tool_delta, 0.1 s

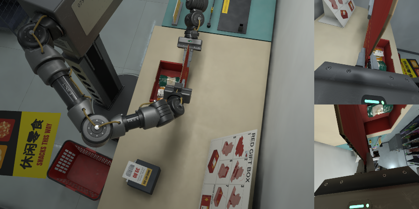R 11 1079 570, 20 50 84, -97 0 24, 3. L 35 1125 688, -21 47 -86, -97 0 24, 10. Base. Camera 1288, -8 91 40, 100 9 0

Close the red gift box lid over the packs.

R500501501500500500539 L498498501501500499490 B500500500
